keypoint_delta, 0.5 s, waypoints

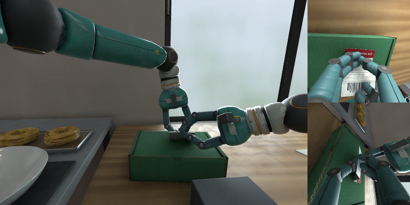R 91 157 365, -79 37 49, -7 -85 52, 0, tips 0 -6 145, 12 7 147, -12 8 145. L 83 186 427, 21 98 -1, 98 -21 -4, 0, tips 0 5 144, 12 -3 145, -12 -2 145. Base. Head 19 11. Camera 277, 0 20 98, 100 0 0

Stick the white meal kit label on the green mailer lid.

R500500501t500510495i500489495m500494497 L500509498500500500500500500t500486493i500509496m500509496 B500500500
